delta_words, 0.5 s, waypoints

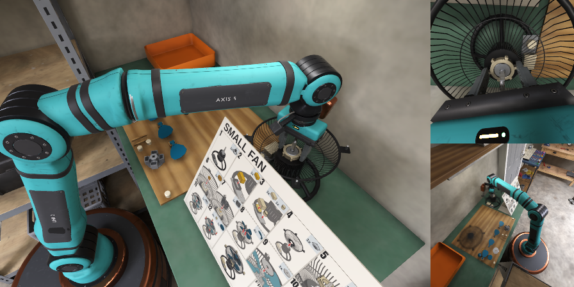R 193 510 422, 0 100 0, -71 0 71, 58. Base. Camera 637, -3 74 67, 100 5 0

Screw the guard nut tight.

R right 1 down 1 away 1 cw 74 close 10 B500500500
